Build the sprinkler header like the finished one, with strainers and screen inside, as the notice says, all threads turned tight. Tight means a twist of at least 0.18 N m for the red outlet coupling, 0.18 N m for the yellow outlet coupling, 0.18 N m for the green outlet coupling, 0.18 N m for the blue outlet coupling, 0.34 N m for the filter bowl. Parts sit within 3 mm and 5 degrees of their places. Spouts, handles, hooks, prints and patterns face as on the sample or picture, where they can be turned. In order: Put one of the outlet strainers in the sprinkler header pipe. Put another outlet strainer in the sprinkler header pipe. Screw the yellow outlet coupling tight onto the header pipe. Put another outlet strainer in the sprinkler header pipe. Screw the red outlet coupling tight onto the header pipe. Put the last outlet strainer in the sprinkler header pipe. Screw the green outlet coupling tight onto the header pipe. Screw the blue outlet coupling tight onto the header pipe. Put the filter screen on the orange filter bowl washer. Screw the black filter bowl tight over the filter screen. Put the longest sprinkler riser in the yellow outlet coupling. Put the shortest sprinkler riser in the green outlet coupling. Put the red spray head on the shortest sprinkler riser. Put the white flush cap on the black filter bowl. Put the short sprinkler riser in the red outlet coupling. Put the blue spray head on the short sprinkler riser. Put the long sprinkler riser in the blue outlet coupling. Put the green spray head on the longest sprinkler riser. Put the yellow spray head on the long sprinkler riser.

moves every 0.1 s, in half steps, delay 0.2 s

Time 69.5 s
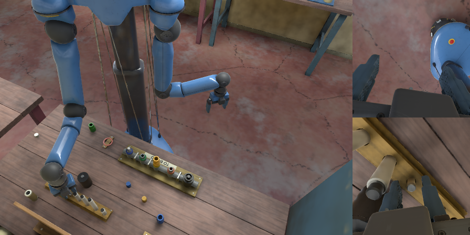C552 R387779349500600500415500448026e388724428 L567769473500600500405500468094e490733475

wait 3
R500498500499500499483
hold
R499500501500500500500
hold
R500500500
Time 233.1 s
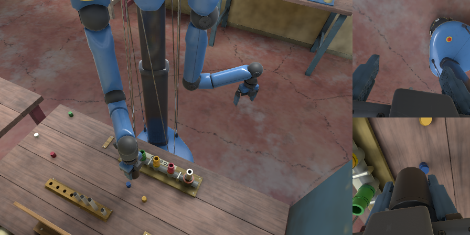C552 R463755365500600500450500414051e436712439 L604754475500600500406500467094e527718476

R603474500500466500500
R605478501499466499500
R605484501500466497500
R605490501501466499500
R606494500500464500500
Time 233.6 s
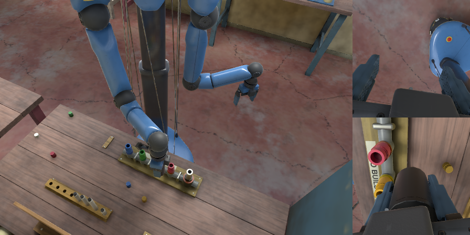C552 R492748366499600500481500402051e450706431 L604754475500600500406500467094e527718476

R602500501499466499500
R582504502499474499500
R555504501499482499500
R527502501499490499500
hold
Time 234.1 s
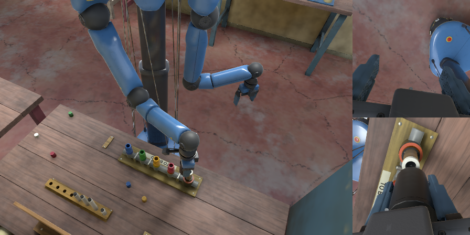C552 R521747366499600500514500401051e468694424 L604754475500600500406500467094e527718476

hold
hold
hold
hold
R501516499
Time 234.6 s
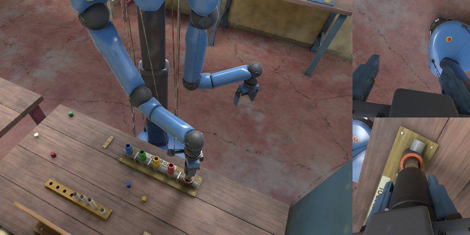C552 R523748366500600499517499401051e468694424 L604754475500600500406500467094e527718476

R500536497
R499546499
R500550500
R500544500
R500534500
